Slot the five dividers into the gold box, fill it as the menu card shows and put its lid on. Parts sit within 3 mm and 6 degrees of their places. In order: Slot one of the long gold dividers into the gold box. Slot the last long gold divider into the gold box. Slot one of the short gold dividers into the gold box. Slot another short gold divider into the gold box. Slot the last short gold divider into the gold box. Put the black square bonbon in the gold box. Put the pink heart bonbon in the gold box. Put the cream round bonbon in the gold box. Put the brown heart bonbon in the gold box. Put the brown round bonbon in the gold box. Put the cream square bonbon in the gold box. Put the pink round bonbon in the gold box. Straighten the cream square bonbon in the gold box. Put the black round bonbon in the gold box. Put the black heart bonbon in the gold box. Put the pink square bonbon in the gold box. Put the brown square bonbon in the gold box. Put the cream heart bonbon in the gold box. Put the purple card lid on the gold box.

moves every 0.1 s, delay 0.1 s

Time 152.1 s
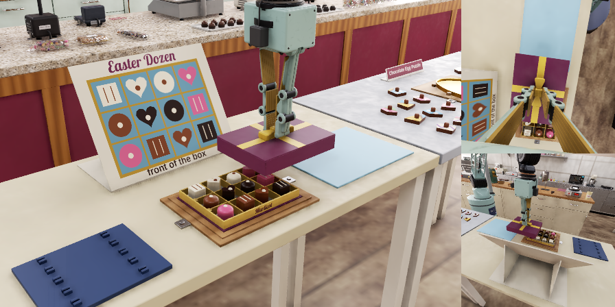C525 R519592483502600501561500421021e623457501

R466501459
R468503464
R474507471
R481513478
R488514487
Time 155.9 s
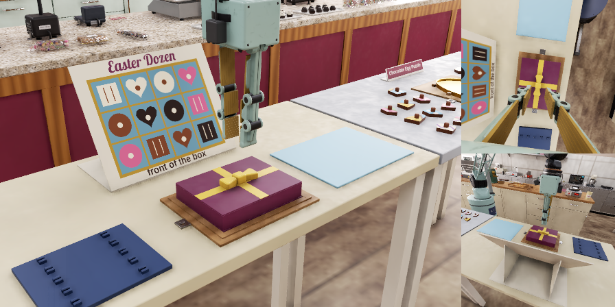C525 R503583464500600500561500421040e614470491

R500494500
R500498500
hold
hold
hold
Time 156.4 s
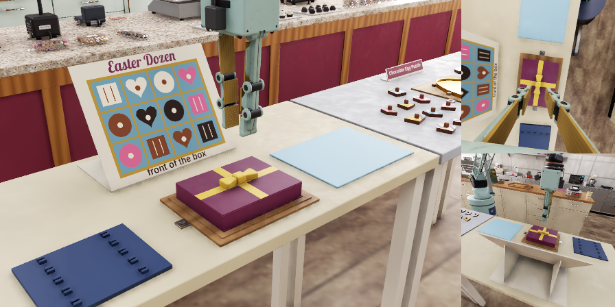C525 R503580464500600500561500421040e614470491

hold
hold
hold
hold
hold
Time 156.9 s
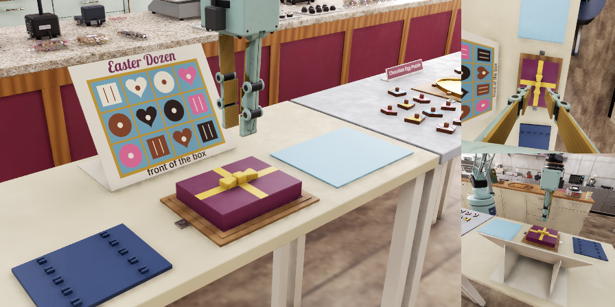C525 R503580464500600500561500421040e614470491

hold
hold
hold
hold
hold
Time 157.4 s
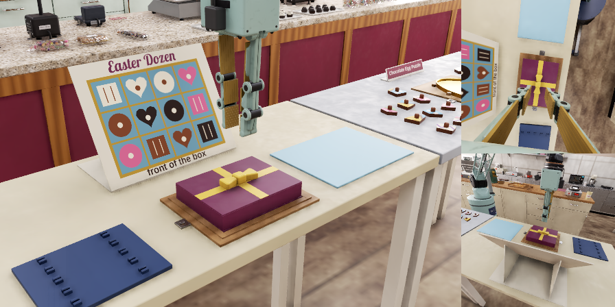C525 R503580464500600500561500421040e614470491

done
